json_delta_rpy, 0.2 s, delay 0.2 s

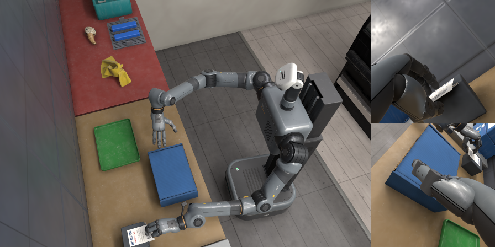R 670 -110 966, 12 -18 -98, 8 98 -17, 50, tips 94 75 65, 33 142 98, 6 143 111, -19 117 116. L 785 389 902, 76 8 -64, -64 -7 -77, 23, tips 17 -28 124, 25 -67 124, 6 -67 124, -13 -40 67. Base. Camera 666 786 2343, -9 -55 -83, -98 18 -2

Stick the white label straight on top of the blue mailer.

{"right": {"grip": 0.53}, "left": {"grip": 0.11, "thumb": {"thumb_x": 0.1, "thumb_y": -3.0, "thumb_z": 0.0}, "index": {"index_x": -0.2, "index_y": 2.3, "index_z": 0.0}, "middle": {"middle_x": 0.0, "middle_y": 2.4, "middle_z": 0.0}}}
